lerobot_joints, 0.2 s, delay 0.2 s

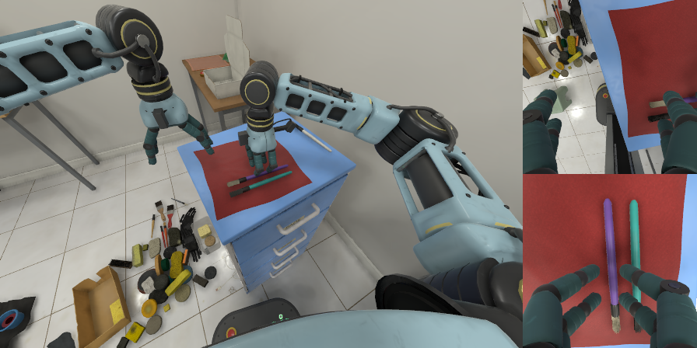R joints 90 34 -77 100 92 -103 -120, 463 -107 989, 0 0 -100, -100 -10 0, 21, tips 19 -18 131, 19 18 131, -19 18 131, -19 -18 131. L joints 116 25 -98 83 -68 96 -32, 492 84 1067, 0 0 -100, 0 -100 0, 112, tips 19 66 131, 19 -66 131, -19 -66 131, -19 66 131. Torso joints 651. Base. Head -15 49. Camera 130 -20 1348, 64 -17 -75, -26 -97 0
{"right_j1.pos": 89.6, "right_j2.pos": 33.9, "right_j3.pos": -77.0, "right_j4.pos": 99.5, "right_j5.pos": 91.8, "right_j6.pos": -102.6, "right_j7.pos": -119.6, "right_grip.pos": 18, "right_thumb_x.pos": 18.8, "right_thumb_y.pos": -18.4, "right_thumb_z.pos": 130.7, "right_index_x.pos": 18.6, "right_index_y.pos": 18.5, "right_index_z.pos": 130.9, "right_middle_x.pos": -18.6, "right_middle_y.pos": 18.4, "right_middle_z.pos": 130.7, "right_ring_x.pos": -18.6, "right_ring_y.pos": -18.1, "right_ring_z.pos": 130.8, "left_j1.pos": 115.5, "left_j2.pos": 24.7, "left_j3.pos": -97.9, "left_j4.pos": 83.2, "left_j5.pos": -67.5, "left_j6.pos": 95.7, "left_j7.pos": -31.9, "left_grip.pos": 100, "left_thumb_x.pos": 18.6, "left_thumb_y.pos": 66.1, "left_thumb_z.pos": 131.0, "left_index_x.pos": 18.6, "left_index_y.pos": -66.1, "left_index_z.pos": 131.0, "left_middle_x.pos": -18.6, "left_middle_y.pos": -66.1, "left_middle_z.pos": 131.0, "left_ring_x.pos": -18.6, "left_ring_y.pos": 66.2, "left_ring_z.pos": 131.0, "t1.pos": 650.5, "forward.pos": 0.0, "left.pos": 0.0, "turn_left.pos": 0.0, "pan.pos": -14.9, "tilt.pos": 48.7}

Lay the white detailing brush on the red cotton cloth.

{"right_j1.pos": 91.1, "right_j2.pos": 41.2, "right_j3.pos": -77.0, "right_j4.pos": 90.1, "right_j5.pos": 91.0, "right_j6.pos": -103.5, "right_j7.pos": -107.9, "right_grip.pos": 18, "right_thumb_x.pos": 18.8, "right_thumb_y.pos": -18.4, "right_thumb_z.pos": 130.7, "right_index_x.pos": 18.6, "right_index_y.pos": 17.9, "right_index_z.pos": 130.9, "right_middle_x.pos": -18.6, "right_middle_y.pos": 18.7, "right_middle_z.pos": 130.7, "right_ring_x.pos": -18.6, "right_ring_y.pos": -18.2, "right_ring_z.pos": 130.8, "left_j1.pos": 115.6, "left_j2.pos": 24.7, "left_j3.pos": -97.9, "left_j4.pos": 83.1, "left_j5.pos": -67.5, "left_j6.pos": 95.8, "left_j7.pos": -31.9, "left_grip.pos": 100, "left_thumb_x.pos": 18.6, "left_thumb_y.pos": 66.1, "left_thumb_z.pos": 131.0, "left_index_x.pos": 18.6, "left_index_y.pos": -66.1, "left_index_z.pos": 131.0, "left_middle_x.pos": -18.6, "left_middle_y.pos": -66.1, "left_middle_z.pos": 131.0, "left_ring_x.pos": -18.6, "left_ring_y.pos": 66.2, "left_ring_z.pos": 131.0, "t1.pos": 649.7, "forward.pos": 0.0, "left.pos": 0.2, "turn_left.pos": 0.0, "pan.pos": -14.9, "tilt.pos": 48.8}
